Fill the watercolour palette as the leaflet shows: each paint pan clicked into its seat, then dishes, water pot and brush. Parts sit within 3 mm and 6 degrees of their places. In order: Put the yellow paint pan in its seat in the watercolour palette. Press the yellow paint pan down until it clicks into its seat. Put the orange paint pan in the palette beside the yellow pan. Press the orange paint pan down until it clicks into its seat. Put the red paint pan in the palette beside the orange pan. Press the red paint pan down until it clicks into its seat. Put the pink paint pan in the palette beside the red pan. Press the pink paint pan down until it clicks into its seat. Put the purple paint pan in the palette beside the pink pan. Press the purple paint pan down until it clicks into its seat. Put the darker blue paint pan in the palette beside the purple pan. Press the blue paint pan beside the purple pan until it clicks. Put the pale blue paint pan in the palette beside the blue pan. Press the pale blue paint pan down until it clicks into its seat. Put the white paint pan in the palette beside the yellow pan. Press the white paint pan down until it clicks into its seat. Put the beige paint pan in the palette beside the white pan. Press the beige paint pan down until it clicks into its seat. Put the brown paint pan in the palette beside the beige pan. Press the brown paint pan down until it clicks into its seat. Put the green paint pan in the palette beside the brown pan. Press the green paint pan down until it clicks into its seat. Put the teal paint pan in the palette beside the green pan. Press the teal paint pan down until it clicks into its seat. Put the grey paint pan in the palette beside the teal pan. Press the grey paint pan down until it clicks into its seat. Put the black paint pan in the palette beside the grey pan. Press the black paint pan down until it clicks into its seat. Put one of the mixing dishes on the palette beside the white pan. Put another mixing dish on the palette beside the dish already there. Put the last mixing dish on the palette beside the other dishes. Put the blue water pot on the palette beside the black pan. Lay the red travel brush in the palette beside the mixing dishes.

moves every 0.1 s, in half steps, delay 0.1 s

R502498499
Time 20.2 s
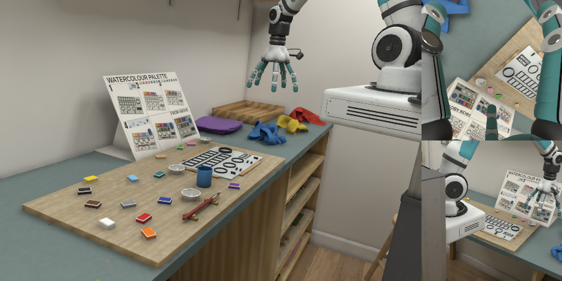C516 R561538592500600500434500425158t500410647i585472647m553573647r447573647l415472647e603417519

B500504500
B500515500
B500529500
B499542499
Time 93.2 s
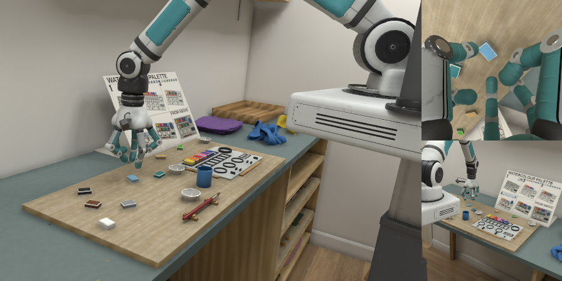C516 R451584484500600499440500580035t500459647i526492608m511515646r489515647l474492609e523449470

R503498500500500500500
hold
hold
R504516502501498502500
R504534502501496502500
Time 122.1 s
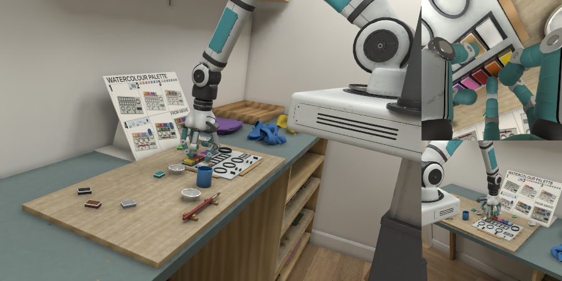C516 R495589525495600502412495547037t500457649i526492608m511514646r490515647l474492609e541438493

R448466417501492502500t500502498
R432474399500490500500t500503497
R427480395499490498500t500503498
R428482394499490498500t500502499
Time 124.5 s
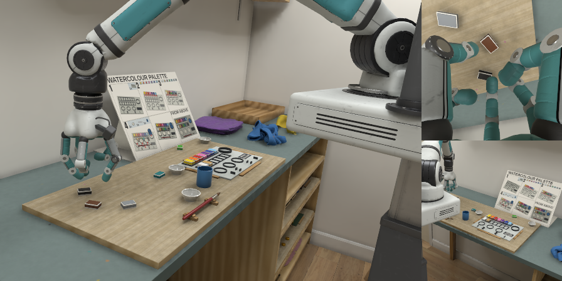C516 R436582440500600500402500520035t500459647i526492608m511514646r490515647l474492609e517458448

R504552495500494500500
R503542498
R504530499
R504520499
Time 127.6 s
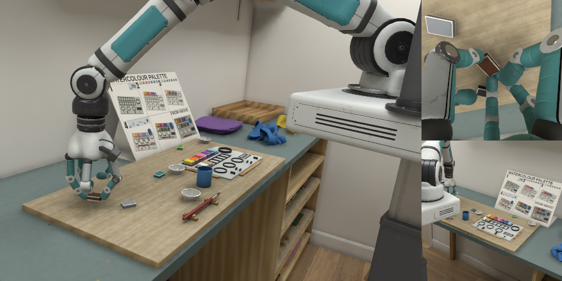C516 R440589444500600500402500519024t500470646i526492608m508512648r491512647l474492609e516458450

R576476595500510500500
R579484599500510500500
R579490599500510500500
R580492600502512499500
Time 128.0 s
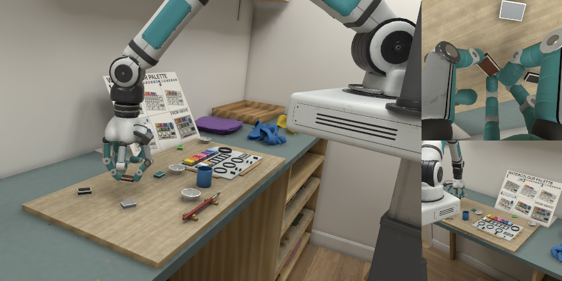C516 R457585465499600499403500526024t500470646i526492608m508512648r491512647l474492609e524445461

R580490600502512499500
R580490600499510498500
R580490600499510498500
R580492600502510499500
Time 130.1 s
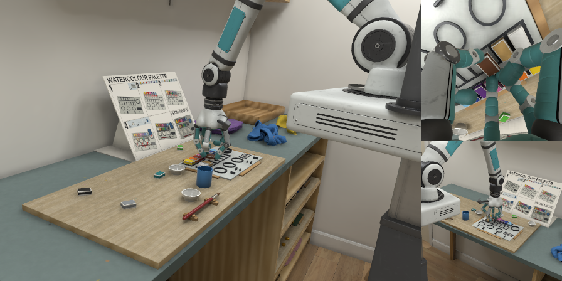C516 R505590528500600500412500548024t500470646i526492608m508513648r491512647l474492609e544438497

hold
hold
R503508500
R503516500500498500500
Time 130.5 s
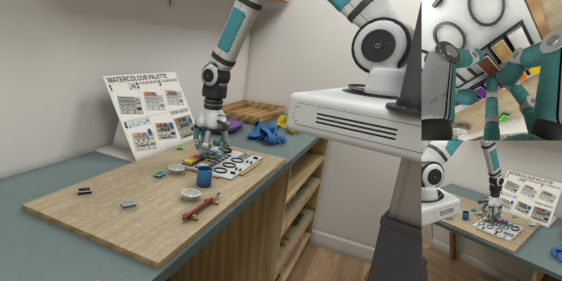C516 R505590528500600500412500548024t500470646i526492608m508513648r491512647l474492609e544438497

R503514500
R503508500
R503504500
hold
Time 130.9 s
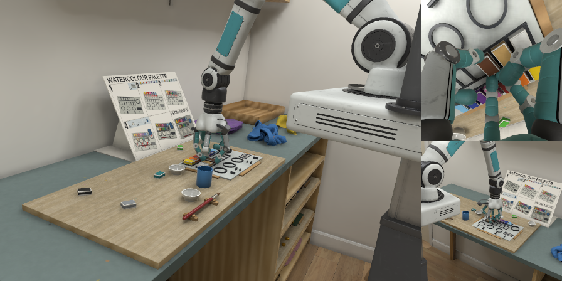C516 R505593528500600500412500547024t500470646i526492608m508513648r491512647l474492609e543440498

hold
Rt500489500m502502500r498502500
Rt500490499m503504500r497504500
Rt500491498m503505500r497505500
Rt500493500m502502500r498503500
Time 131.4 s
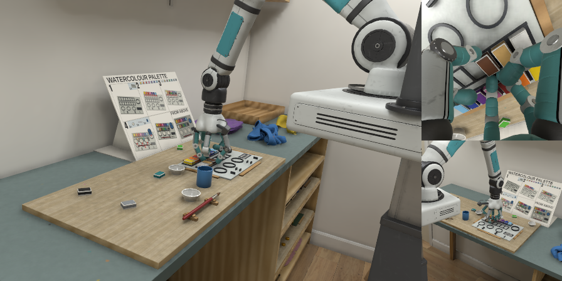C516 R505593528500600500412500547033t500461646i526492608m509515647r490514647l474492609e543440498

Rt500498501r500500501
Rm500499500r501499501
Rt500502501r502497501
Rm499499500r502497500
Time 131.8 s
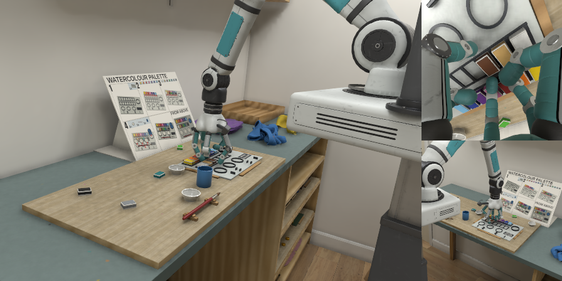C516 R505593528500600500412500547036t500458646i526492608m510515647r490515647l474492609e543440498

Rr500499500
Rm500499500r499501499
hold
Rm501500500
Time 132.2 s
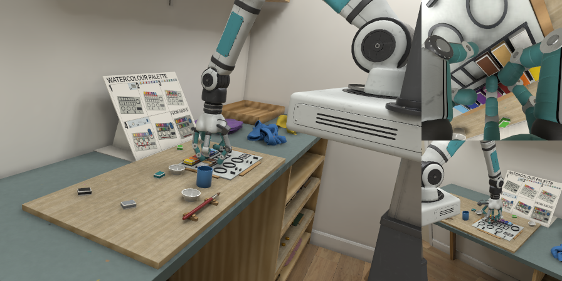C516 R505593528500600500412500547034t500459647i526492608m510514647r490514647l474492609e543440498

R503496500
R503484500
R498470501
R478474514505502506500
R458486523507502513500m500500499
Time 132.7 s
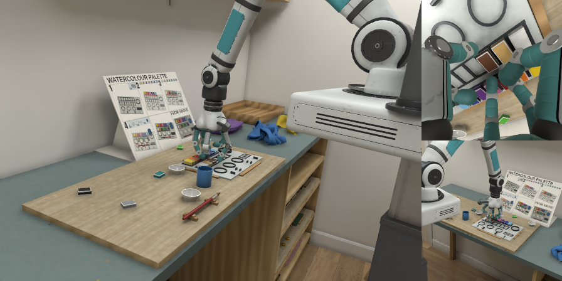C516 R504589528499600500412499547035t500459647i526492608m511514647r490514647l474492609e544438497

R468504518
R490514507
R503518500501500502500
R503516500
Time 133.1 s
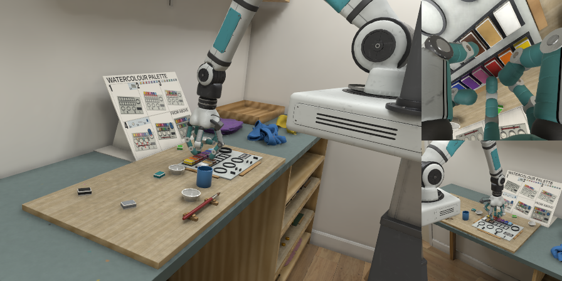C516 R498590532495600503412494548035t500459646i526492608m511514646r490514647l474492609e543440498

R503518500
Rt500498502
Rt500497503
Rt500496504
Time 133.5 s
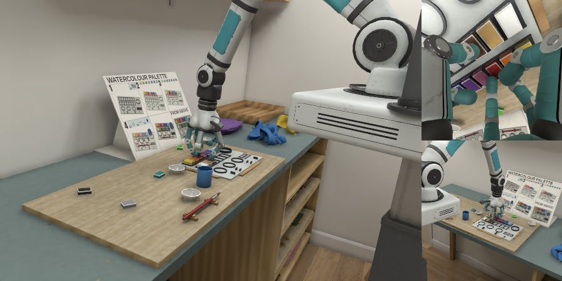C516 R499591531496600502412495548034t500461645i526492608m511514646r490514647l474492609e542441498

R500510500t500495504
R500494503t500494504
R497474507501506504500t500494503
R485462531500526503500t500496500
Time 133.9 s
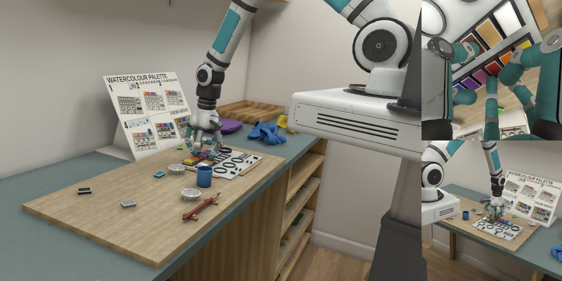C516 R498590532496600502412495548035t500459649i526492608m511514646r490514647l474492609e542440498

R472460557498548501500t500501498
R464470573497560500500t500503497
R461480575496562498500t500503498
R461488575496562498500t500502499
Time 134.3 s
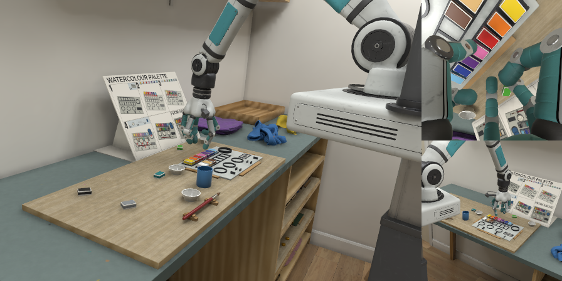C516 R491582544497600502436496576036t500457647i526492608m511514646r490514647l474492609e543443501

R461494575496562498500
R461502572498560497500t500501500
R466508566499554498500
R475510550500542500500
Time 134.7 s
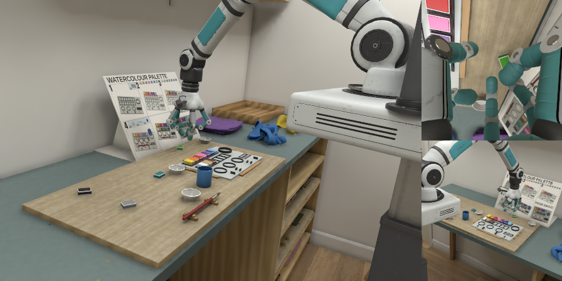C516 R482582560500600500476500597035t500459647i526492608m511514646r490514647l474492609e539454509

R485506533500528500500
R494502516502514499500
hold
hold
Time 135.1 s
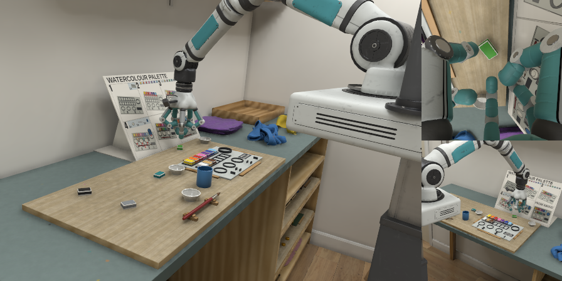C516 R479584567501600500494500600035t500459647i526492608m511514646r490514647l474492609e538459511

R500516497
R500534497
R502542496500498503500
R502538499
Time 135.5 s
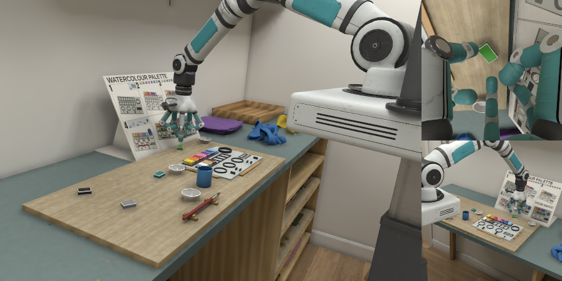C516 R479589566501600500494500600035t500459647i526492608m511514646r490514647l474492609e537462512

R503530500
R503520500
R502508499
hold
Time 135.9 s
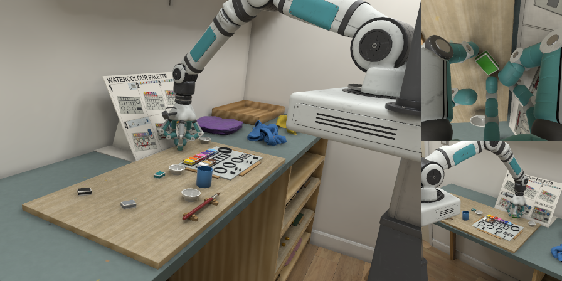C516 R479595566500600500493500600035t500459647i526492608m511514646r490514647l474492609e536466513

hold
hold
Rt500510500m498497500r502497500
hold
hold
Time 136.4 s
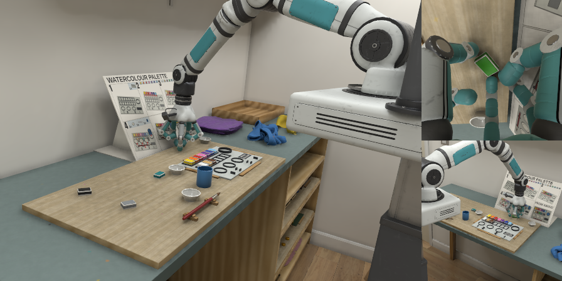C516 R479595566499600500493500600033t500461647i526492608m510514646r490514647l474492609e536466512

hold
Rt500504499m498498500r501498500
Rt500506499m498497500r502497499
Rt500507498m497496500r502496499
Rt500508497m497495499r503496498
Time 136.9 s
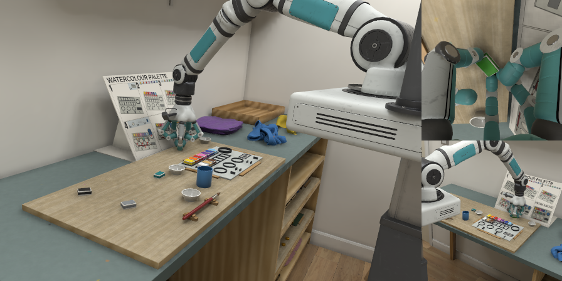C516 R479595566499600500493500600025t500469647i526492608m508512648r491512647l474492609e536466512

Rm497495497r503495497
Rt500508496m499496497
hold
hold
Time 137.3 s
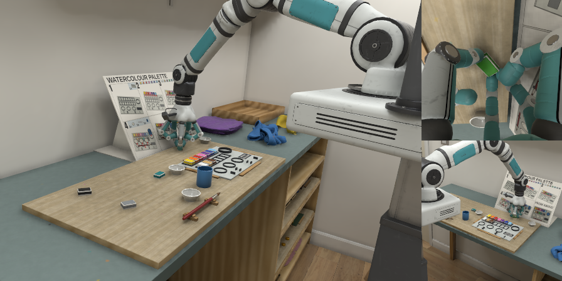C516 R479595566499600500493500600024t500469646i526492608m508512647r492512647l474492609e536466512

R506480495500496500500
R515460487500488500500
R533452464500470500500
R552458443500450500500
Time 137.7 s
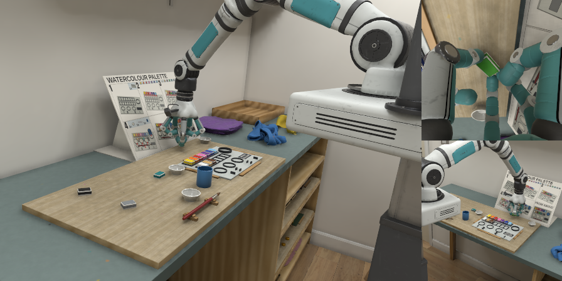C516 R482589562499600500482500598024t500470646i526492608m509513648r492513647l474492609e538457510

R561466431500440500500
R565476429500438500500
R566488428499436498500
R566498428499436498500
